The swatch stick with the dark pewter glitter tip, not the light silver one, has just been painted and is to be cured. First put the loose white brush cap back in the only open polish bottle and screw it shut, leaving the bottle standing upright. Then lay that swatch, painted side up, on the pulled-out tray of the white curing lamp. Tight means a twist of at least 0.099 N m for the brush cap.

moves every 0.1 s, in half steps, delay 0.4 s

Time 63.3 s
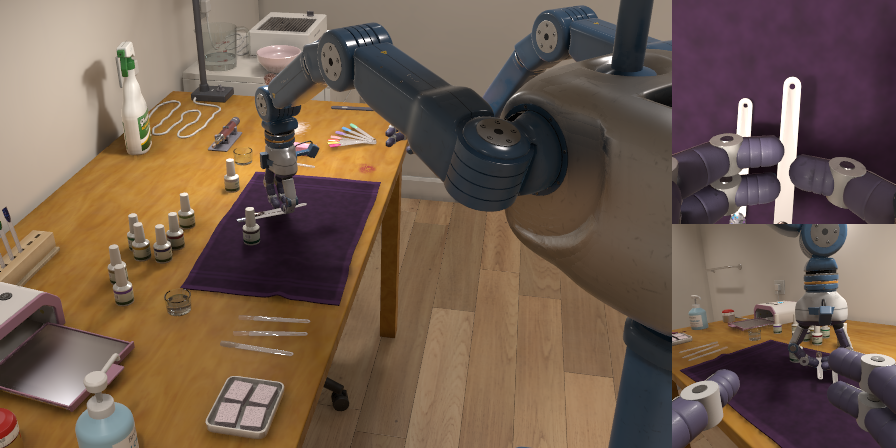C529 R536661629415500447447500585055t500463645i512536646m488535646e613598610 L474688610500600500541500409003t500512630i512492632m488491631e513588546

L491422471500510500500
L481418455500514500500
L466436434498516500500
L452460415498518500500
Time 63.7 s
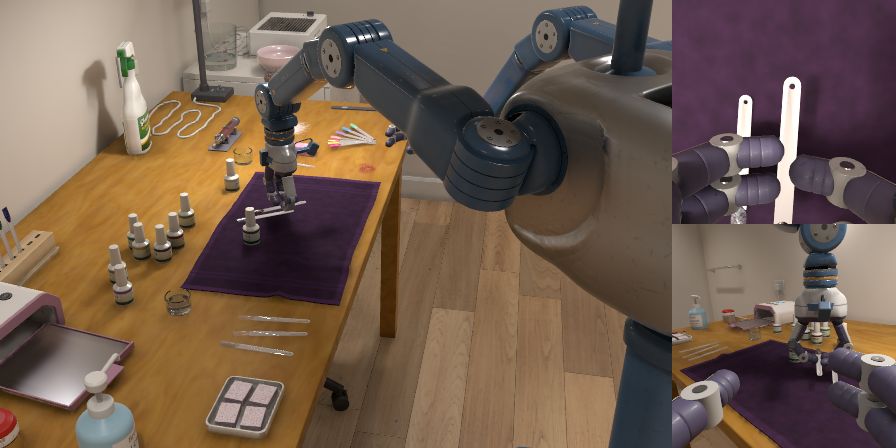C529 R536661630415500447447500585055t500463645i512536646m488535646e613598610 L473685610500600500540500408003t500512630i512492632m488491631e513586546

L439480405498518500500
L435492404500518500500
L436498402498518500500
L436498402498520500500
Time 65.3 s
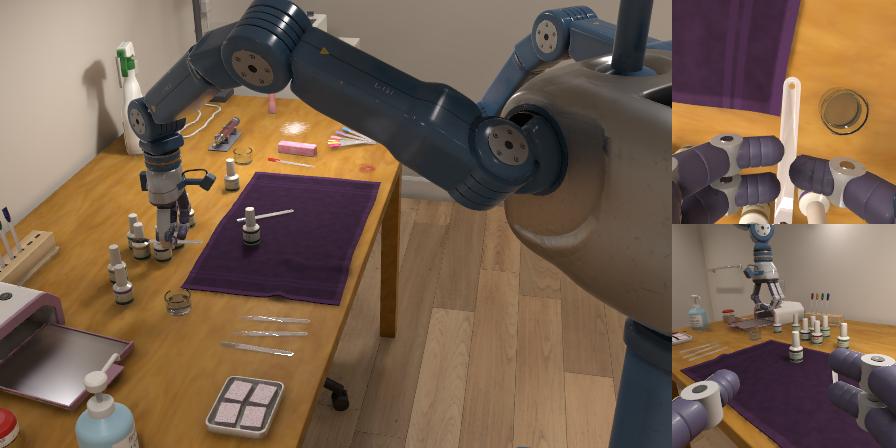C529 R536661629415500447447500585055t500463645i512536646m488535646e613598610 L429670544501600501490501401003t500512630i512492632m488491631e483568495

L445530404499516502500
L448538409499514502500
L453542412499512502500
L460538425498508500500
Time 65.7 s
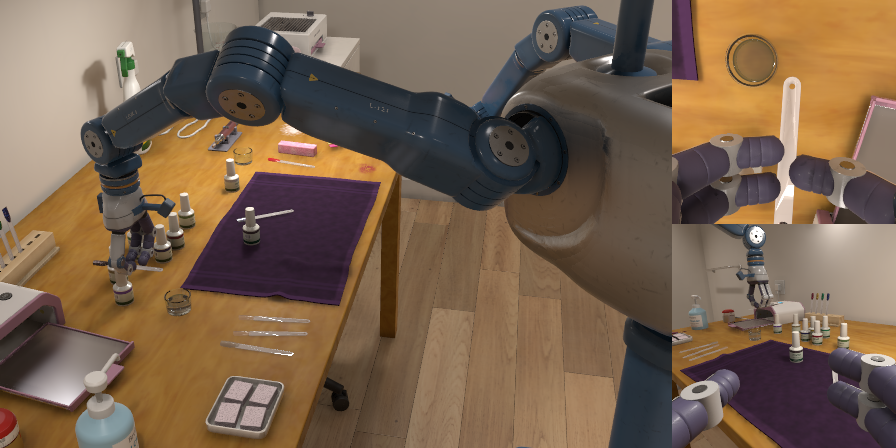C529 R536661629415500447447500585055t500463645i512536646m488535646e613598610 L414672523501600501475501403003t500512630i512492632m488491631e477577480

L471532437
L484520457499502502500
L496508472
hold
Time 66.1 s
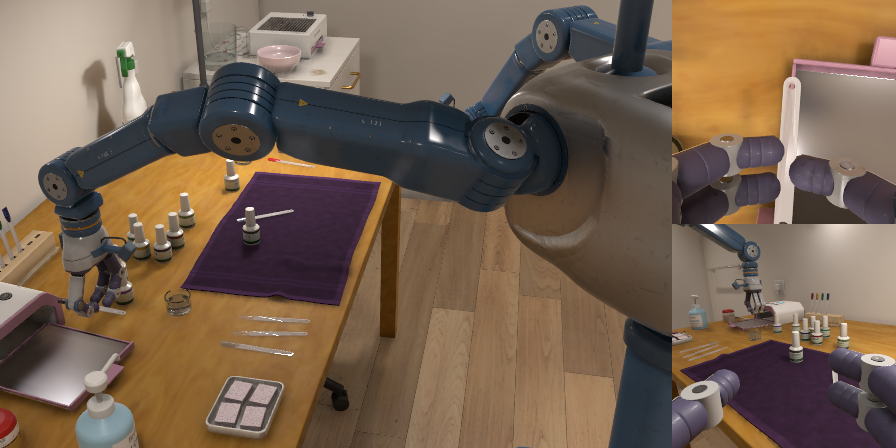C529 R536661629415500447447500585055t500463645i512536646m488535646e613598610 L403681506501600501467501406003t500512630i512492632m488491631e474588480

hold
hold
hold
hold
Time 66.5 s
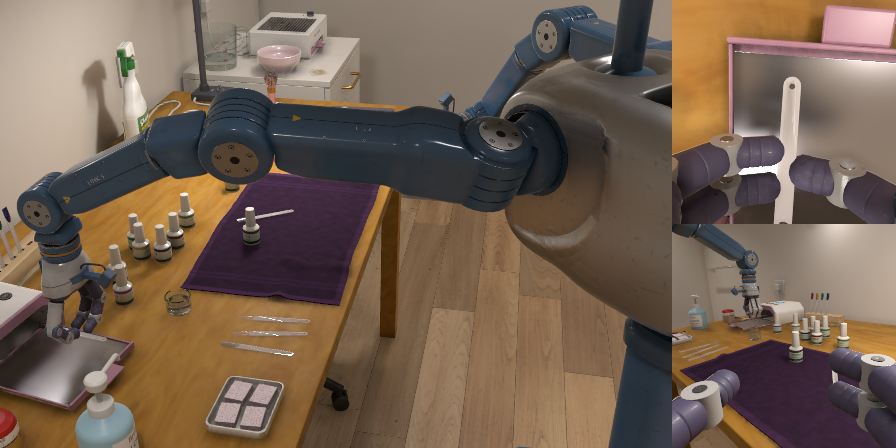C529 R536660629415500447447500585055t500463645i512536646m488535646e613598610 L399685501501600500465501406003t500512630i512492632m488491631e473594481

L510510491
L508526492500498502500
L506534492499498504500
L507528494499500506500
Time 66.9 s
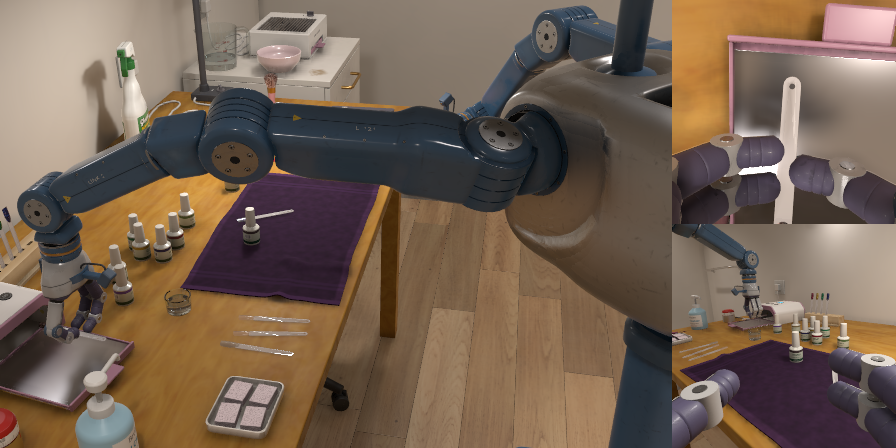C529 R536661629415500447447500585055t500463645i512536646m488535646e613598610 L399685502501600500465500406003t500512630i512492632m488491631e473594481

L509516494
L513508493
L513500493500498502500
hold
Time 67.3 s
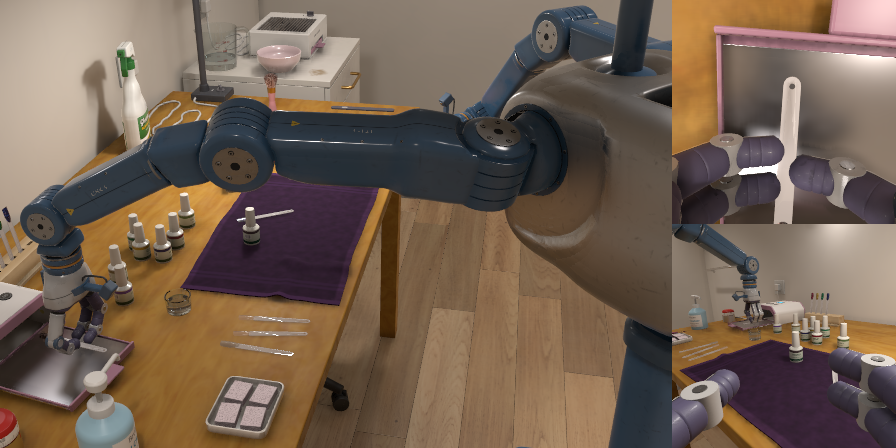C529 R536661629415500447447500585055t500463645i512536646m488535646e613598610 L398692502499600500466500406003t500512630i512492632m488491631e473598484

hold
Lt500496498i500503498m500503499
Lt500499499i500501499m500501499
L510482491t500501500i500499500m500499500
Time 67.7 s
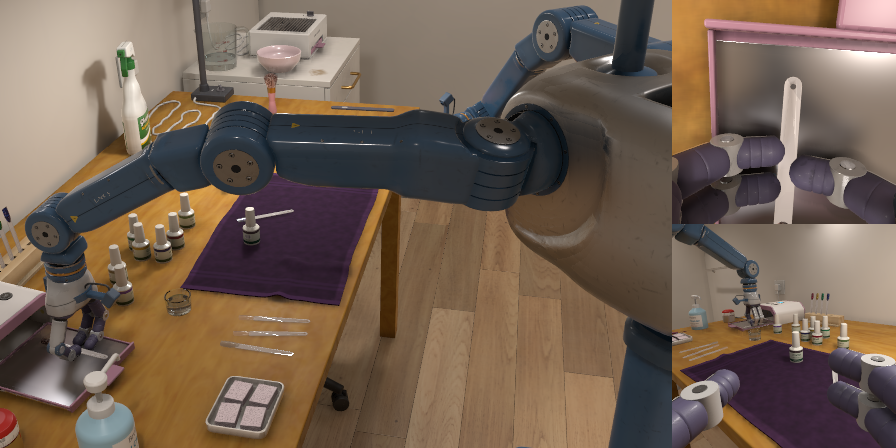C529 R536660629415500447447500585055t500463645i512536646m488535646e613598610 L398693502498600500466500406003t500512630i512492631m488491631e473599484

L510468491500500498500t500504500i500497500m500496500
L510450491t500506500i500494500m500494500
L513440493499498496500t500510500i500487500m500489500
L515442493t500507500
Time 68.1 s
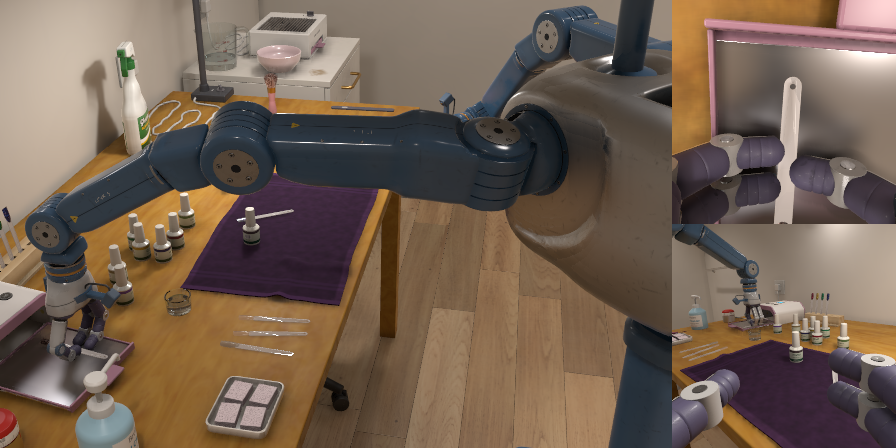C529 R536661629415500447447500585055t500463645i512536646m488535646e613598610 L398693502498600500466500406004t500512630i512492631m488491631e473599484

L512450491t500504499i500493499
L512470489
L512484491
hold
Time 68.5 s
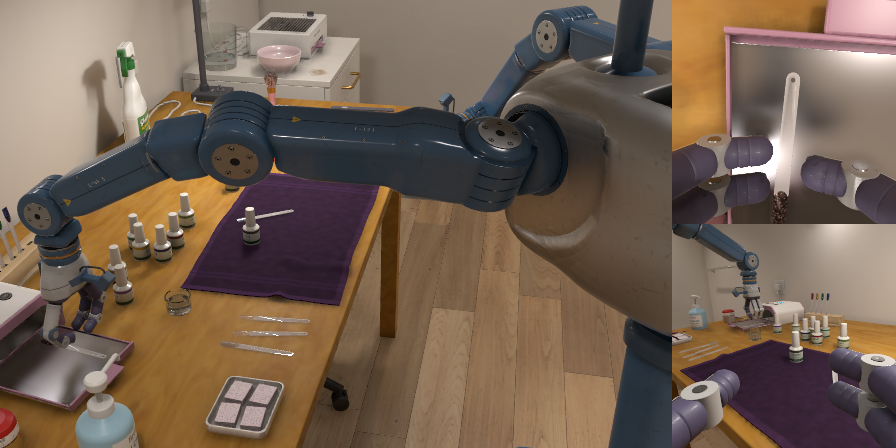C529 R536660629415500447447500585055t500463645i512536646m488535646e613598610 L398683502500600501466501406023t500521630i512481631m488481631e473594482

hold
hold
hold
hold
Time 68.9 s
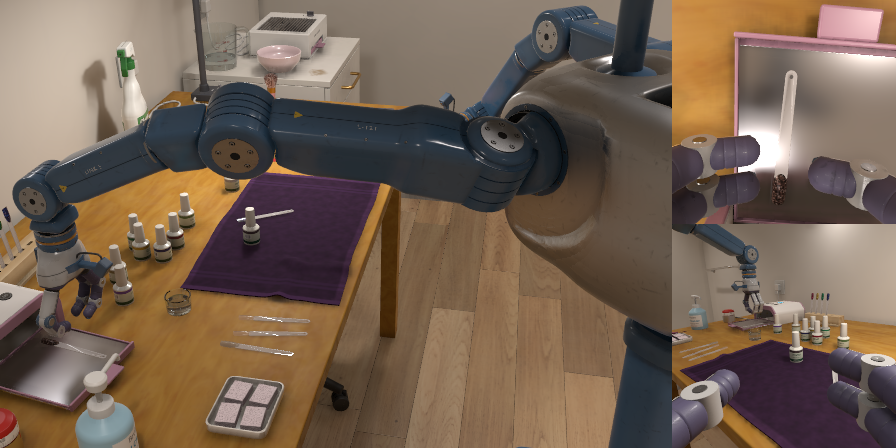C529 R536661629415500447447500585055t500463645i512536646m488535646e613598610 L398680502500600501466501406026t500522629i512479630m488479631e473592480

hold
hold
L528482489
L544470488
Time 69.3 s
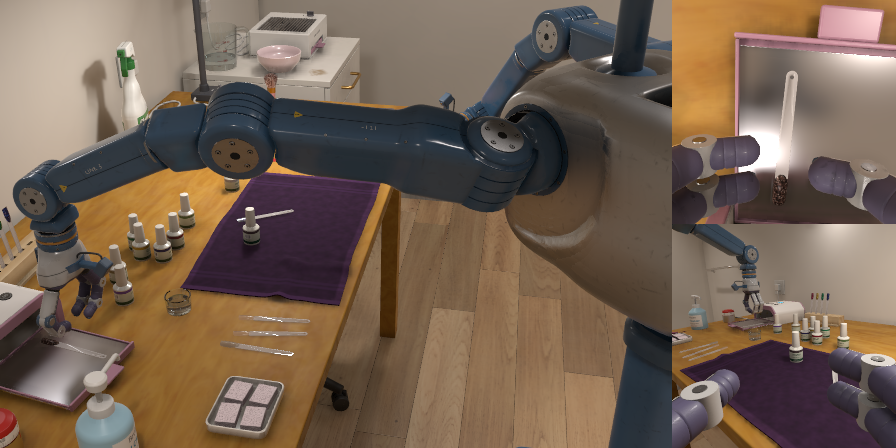C529 R536661629415500447447500585055t500463645i512536646m488535646e613598610 L398680502500600500466500406026t500522629i512479630m488479631e473592480

L560454486
L570448482
L570450482
L565456481498500499500
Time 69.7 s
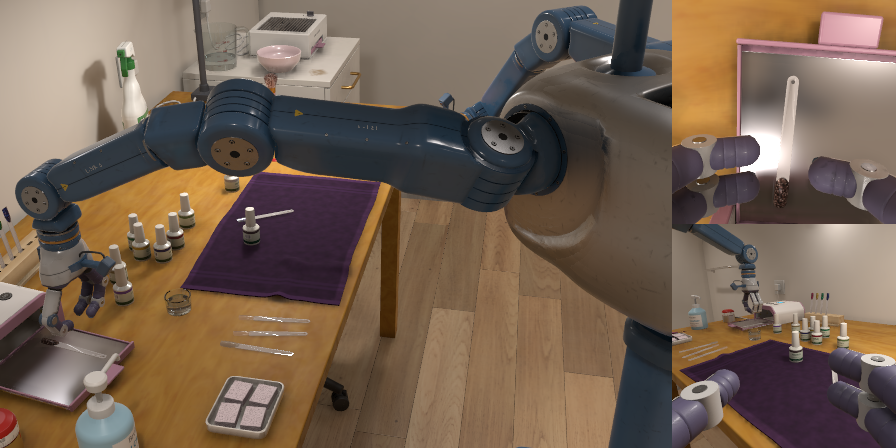C529 R536661630415500447447500585055t500463645i512536646m488535646e613598610 L401678502500600500466500406026t500522629i512479630m488479631e474587475

L555462481
L545470481
L530482481
L520490481
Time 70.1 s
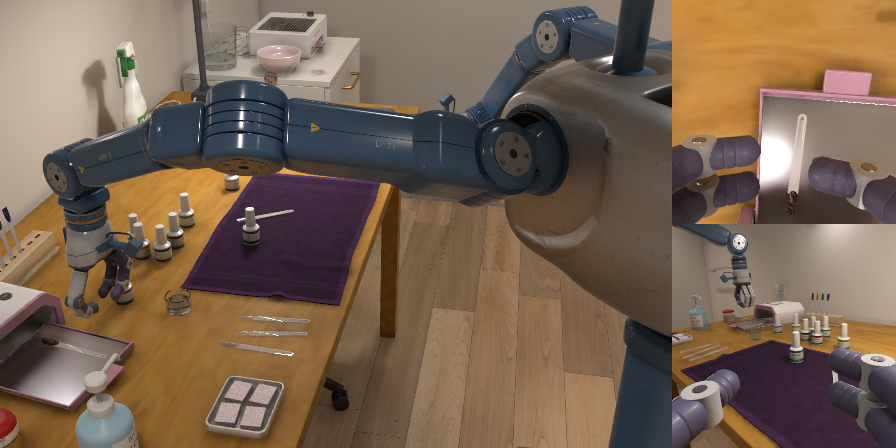C529 R536660629415500447447500585055t500463645i512536646m488535646e613598610 L413670501499600500466500406026t500522629i512479630m488479631e479584454

hold
L514494482500500498500
hold
hold
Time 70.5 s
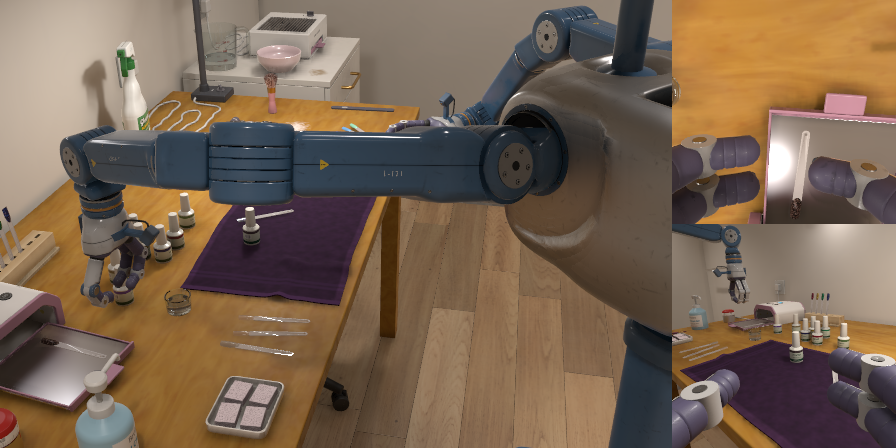C529 R536660629415500447447500585055t500463645i512536646m488535646e613598610 L417666501500600500466500406026t500522629i512479630m488479631e480589448

hold
hold
hold
hold
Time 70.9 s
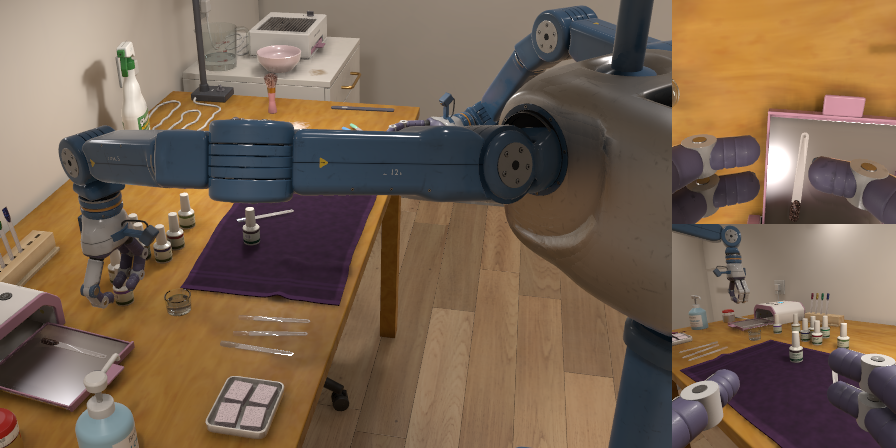C529 R536661629415500447447500585055t500463645i512536646m488535646e613598610 L417666501501600499466500406026t500522629i512479630m488479631e480588448

hold
hold
hold
hold
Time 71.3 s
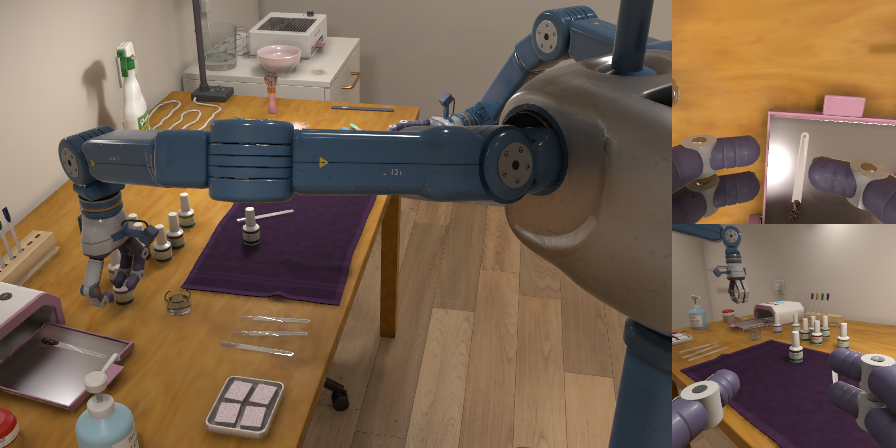C529 R536661629415500447447500585055t500463645i512536646m488535646e613598610 L417666501501600500465500406026t500522629i512479630m488479631e480588448

hold
hold
hold
hold
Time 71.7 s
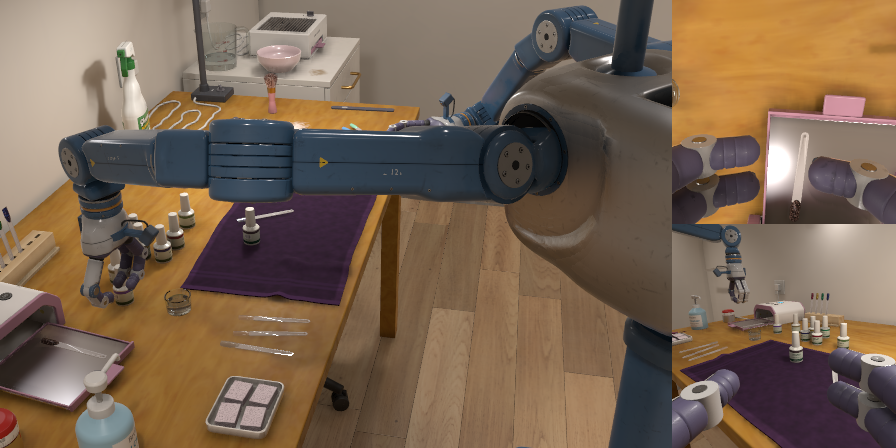C529 R536661629415500447447500585055t500463645i512536646m488535646e613598610 L417666501501600500465500406026t500522629i512479630m488479631e480588448

hold
hold
hold
hold
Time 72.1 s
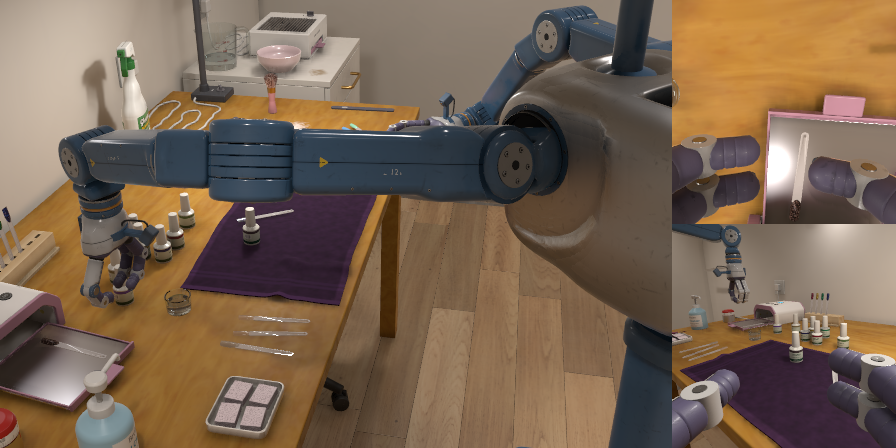C529 R536661629415500447447500585055t500463645i512536646m488535646e613598610 L417666501501600500465500406026t500522629i512479630m488479631e480588448

hold
hold
hold
hold
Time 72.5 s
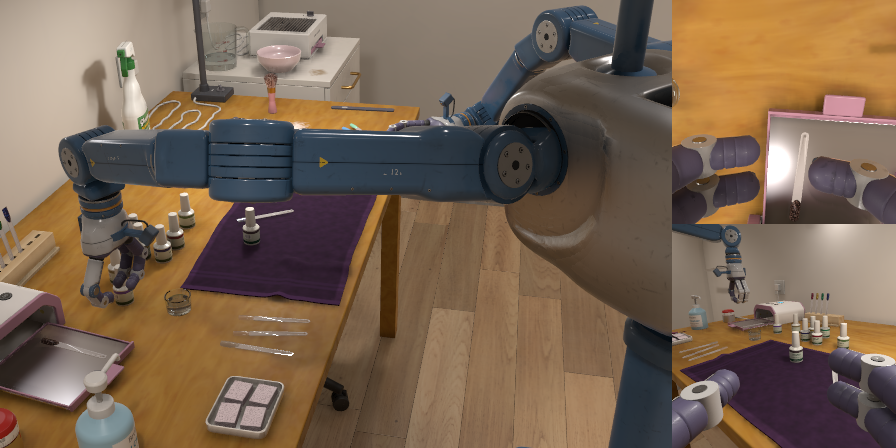C529 R536661629415500447447500585055t500463645i512536646m488535646e613598610 L417666501501600500465500406026t500522629i512479630m488479631e480588448

done
